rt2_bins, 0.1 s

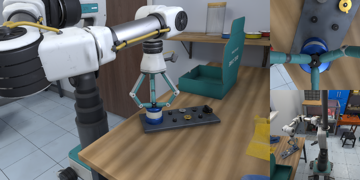R 419 -57 50, -1 0 -100, 57 -82 -1, 17, tips 0 -14 166, 13 8 166, -13 8 166. Camera 727 -548 379, -57 72 -39, 80 59 -6

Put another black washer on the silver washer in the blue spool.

0 131 130 131 127 126 126 210 128 126 129 130 130 129 126 130 129
